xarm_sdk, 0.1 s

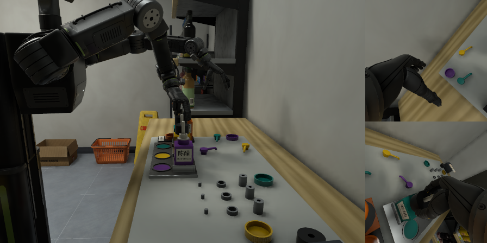R 478 -10 998, -3 -4 -100, 37 -93 2, 41, tips 13 10 104, 20 64 105, 5 64 105, -9 36 47, -18 35 43. L 662 131 1092, 1 0 -100, -92 40 0, 81, tips 13 10 103, 18 -89 104, 3 -90 105, -11 -90 102, -24 -88 86. Base. Camera 275 -942 1217, 21 95 -24, 98 -22 0
right.set_servo_cartesian([477.7, -10.3, 997.8, 178.6, 2.3, 21.8])
right.set_gripper_position(433)
right.move_thumb(12.9, 10.3, 104.4)
right.move_index(19.5, 64.2, 105.4)
right.move_middle(5.1, 63.7, 104.9)
right.move_ring(-8.6, 36.1, 47.1)
right.move_little(-18.2, 34.8, 42.9)
left.set_servo_cartesian([662.1, 130.8, 1091.9, -179.7, 0.2, -113.3])
left.set_gripper_position(850)
left.move_thumb(12.7, 10.3, 103.3)
left.move_index(17.7, -89.0, 104.3)
left.move_middle(3.3, -89.5, 105.2)
left.move_ring(-10.5, -90.1, 102.1)
left.move_little(-23.6, -87.9, 85.7)
base.move(0.0, 0.0, 0.0)

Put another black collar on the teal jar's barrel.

right.set_servo_cartesian([477.4, -10.1, 998.2, 178.3, 2.4, 21.8])
right.set_gripper_position(277)
right.move_thumb(14.8, 22.3, 102.9)
right.move_index(19.0, 58.7, 104.4)
right.move_middle(5.5, 59.1, 103.9)
right.move_ring(-8.9, 35.5, 46.7)
right.move_little(-17.9, 34.8, 42.9)
left.set_servo_cartesian([662.1, 131.4, 1091.8, -179.7, 0.1, -113.3])
